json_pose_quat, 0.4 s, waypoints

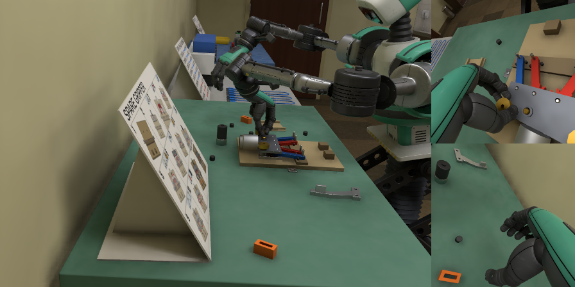R 555 -151 129, 0 -1 -100, 86 51 -1, 67, tips 15 6 125, 21 88 126, 4 88 126, -12 88 122, -28 90 109. L 466 89 52, -1 0 -100, 67 74 0, 14, tips 24 -34 123, 23 -62 124, 5 -66 124, -10 -41 57, -21 -40 52. Base. Camera 618 1287 446, -2 -94 -35, -100 0 5
{"right": {"position": [0.555, -0.151, 0.129], "rotation": [0.002, 0.497, 0.868, -0.007], "gripper": 0.067, "thumb": [0.015, 0.006, 0.125], "index": [0.021, 0.088, 0.126], "middle": [0.004, 0.088, 0.126], "ring": [-0.012, 0.088, 0.122], "little": [-0.028, 0.090, 0.109]}, "left": {"position": [0.466, 0.089, 0.052], "rotation": [0.004, -0.360, -0.933, -0.001], "gripper": 0.014, "thumb": [0.024, -0.034, 0.123], "index": [0.023, -0.062, 0.124], "middle": [0.005, -0.066, 0.124], "ring": [-0.010, -0.041, 0.057], "little": [-0.021, -0.040, 0.052]}, "base": [0.000, 0.000, 0.000]}

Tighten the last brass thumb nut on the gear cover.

{"right": {"position": [0.555, -0.151, 0.128], "gripper": 0.066, "thumb": [0.015, 0.006, 0.124], "index": [0.021, 0.087, 0.126], "middle": [0.004, 0.087, 0.126]}, "left": {"position": [0.468, 0.088, 0.052], "rotation": [0.001, -0.359, -0.933, -0.003], "gripper": 0.017, "thumb": [0.024, -0.032, 0.123], "index": [0.024, -0.064, 0.124], "middle": [0.005, -0.067, 0.125], "ring": [-0.010, -0.042, 0.057]}, "base": [0.000, 0.000, -0.001]}
